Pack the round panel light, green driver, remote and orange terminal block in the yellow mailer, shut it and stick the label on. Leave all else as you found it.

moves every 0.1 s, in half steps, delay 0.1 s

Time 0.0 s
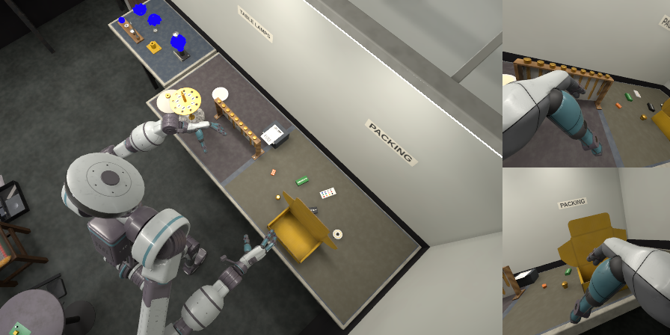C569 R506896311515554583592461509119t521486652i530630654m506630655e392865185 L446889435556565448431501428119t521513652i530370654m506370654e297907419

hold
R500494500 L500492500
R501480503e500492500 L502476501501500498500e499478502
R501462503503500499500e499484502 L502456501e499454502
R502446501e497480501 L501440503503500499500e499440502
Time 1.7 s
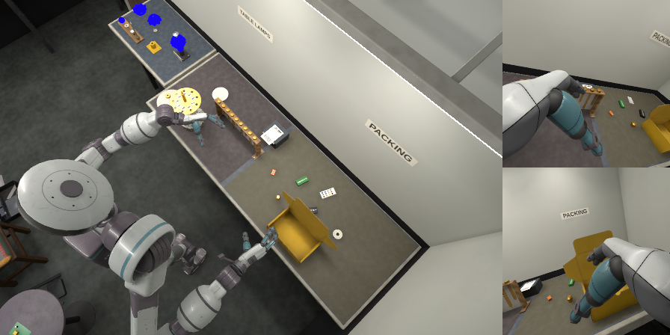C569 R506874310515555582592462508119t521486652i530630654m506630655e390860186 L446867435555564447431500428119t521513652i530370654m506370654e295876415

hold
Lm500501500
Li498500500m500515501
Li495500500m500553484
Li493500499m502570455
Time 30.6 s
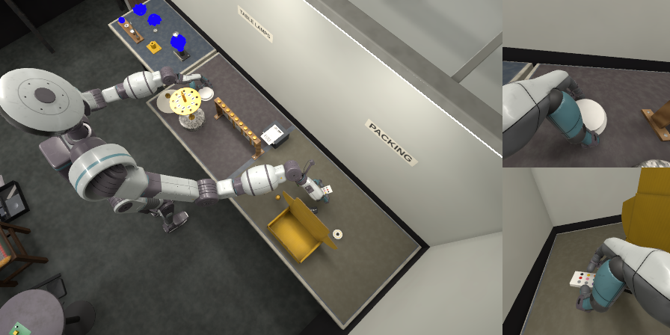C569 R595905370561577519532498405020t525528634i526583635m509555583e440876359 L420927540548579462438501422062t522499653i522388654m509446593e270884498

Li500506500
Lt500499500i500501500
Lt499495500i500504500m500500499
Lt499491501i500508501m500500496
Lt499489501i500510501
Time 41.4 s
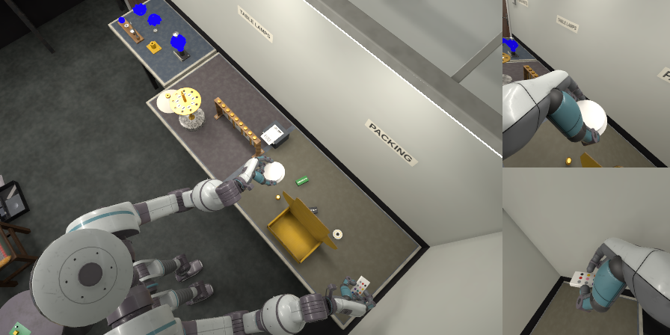C569 R605831251551562560576500435020t525528634i526583635m509555583e483884210 L520831371578562508510500400055t523495654i521394655m509445579e408887352

L495518473
L491538446
L488556425e469534458
L488560416e466532456
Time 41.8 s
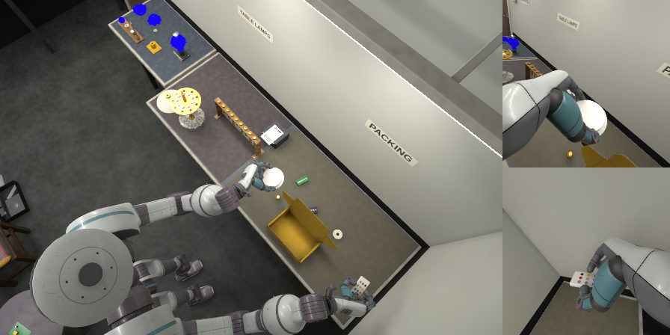C569 R605831251551562560576500435020t525528634i526583635m509555583e483884210 L518838361578561508510500400055t523495654i521394655m509445579e404891347

L491566413499500502500e466532450
L497568414e473528447
L507572417498500504500e481524448
L517572419499500506500e491518449
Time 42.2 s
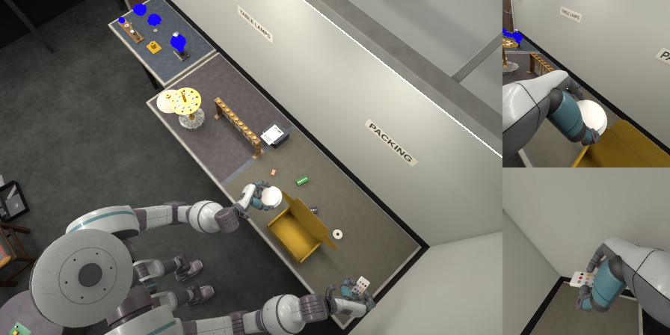C569 R605831251551562560576500435020t525528634i526583635m509555583e483884210 L517850345578562508510500401055t523495654i521394655m509445579e399896339

L528570425498498508500e505512449
L537572429497498510500e514508449
L547574432498498513500e525504450
L555570438497498514500e537496451
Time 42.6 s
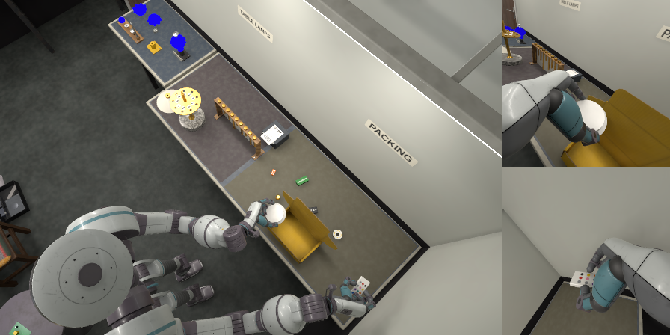C569 R605831251551562560576500435020t525528634i526583635m509555583e483884210 L524866329574567509512500401055t523495654i521394655m509445579e399899328

L565566445497498514500e548490452
L571566450497498514500e555484460
L577564455497496516500e572470495
L577558460497496516500e586454529
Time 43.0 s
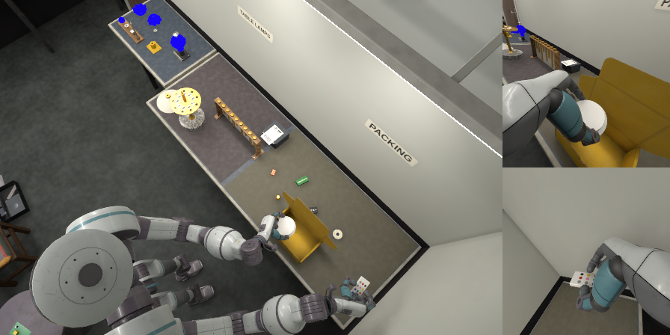C569 R605831251551562560576500435020t525528634i526583635m509555583e483884210 L539883317565576510515500401055t523495654i521394655m509445579e413895318

L569550469497498514500e582448542
L553542477498498513500e566454534
L530520488e540472519
L509504495e513490509
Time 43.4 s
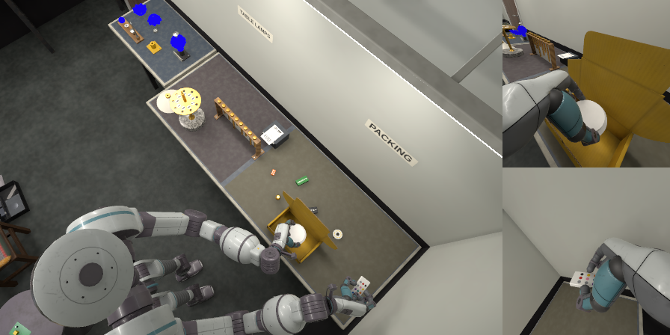C569 R605831251551562560576500435020t525528634i526583635m509555583e483884210 L551892312558581511517501402055t523495654i521394655m509445579e427886324

Lt499491500
hold
hold
hold
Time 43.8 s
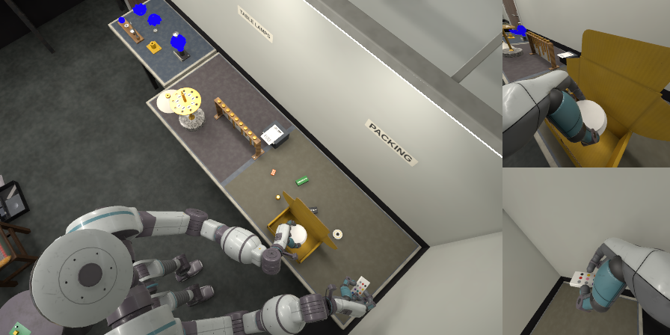C569 R605831251551562560576500435020t525528634i526583635m509555583e483884210 L551892311558581510517501401055t522495654i521394655m509445579e427886325

hold
L499500502
L499500502
hold
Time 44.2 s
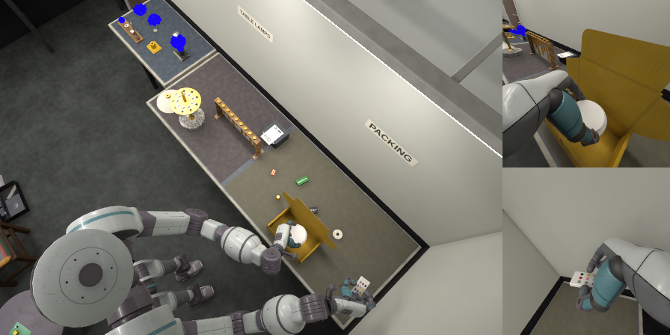C569 R605831251551562560576500435020t525528634i526583635m509555583e483884210 L551892312558581510517501401055t521495653i521394655m509445579e426886325

hold
L504524502500494500500e504498502
L505548507500490500500e509490513
L506562510500488500500e505494507
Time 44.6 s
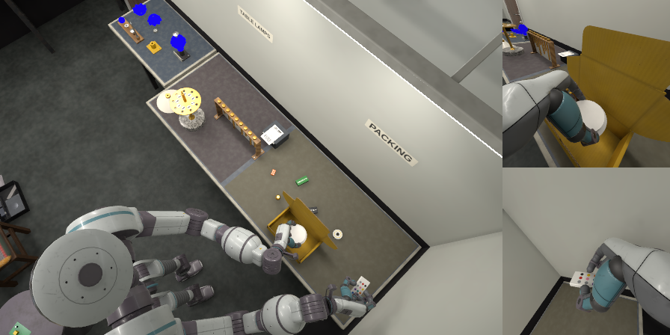C569 R605831251551562560576500435020t525528634i526583635m509555583e483884210 L551896312558581512519501402055t521495653i521394655m509445579e427886325

L507560512500486500500e505498494
L505566509499486502500e506498492
L507562508500486500500e513492500
L507556508500488500500t502491500e516486503
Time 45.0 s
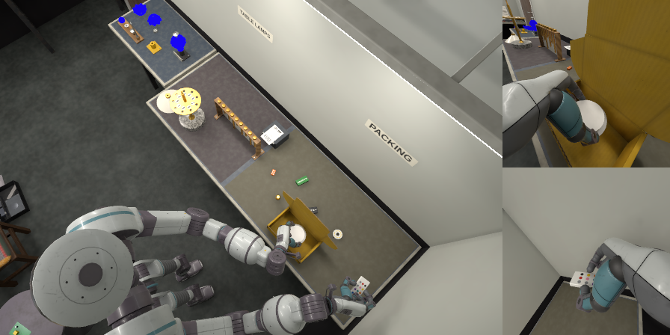C569 R605831251551562560576500435020t525528634i526583635m509555583e483884210 L553910315556581519530501405055t521495653i521394655m509445579e429885325

L505558507499490502500e518484509
L505550507500492500500e513490506
L505540507498494499500e507496499
L503534504e503498499
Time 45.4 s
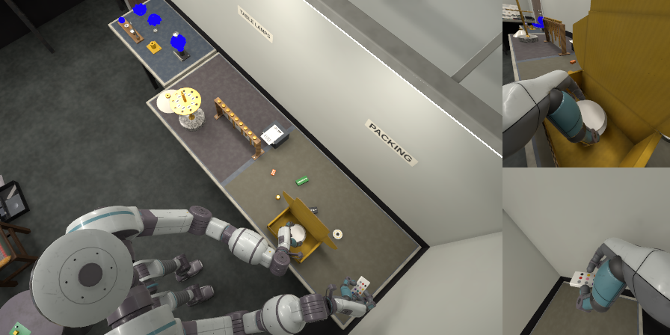C569 R605831251551562560576500435020t525528634i526583635m509555583e483884210 L554921317555581522536501407055t523495653i521394655m509445579e431883326

L503522504e505494504
L499514502e504496506
L500506500
L500500500
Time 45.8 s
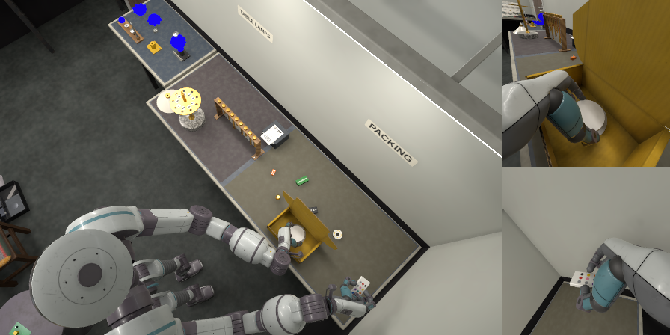C569 R605831251551562560576500435020t525528634i526583635m509555583e482884210 L554925317555581522537501407055t523495653i521394655m509445579e432882327

hold
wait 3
L500498500
hold
hold
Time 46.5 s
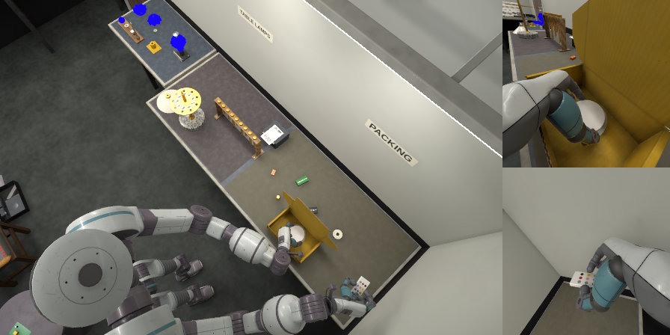C569 R605831251551562560576500435020t525528634i526583635m509555583e483884210 L554925317555581522537500407055t523495653i521394655m509445579e432882327

hold
L500502500t500496500i501504500
L500506500t501500500i500501500
Lt500501500i500499500
hold
Lt500501500i500499500
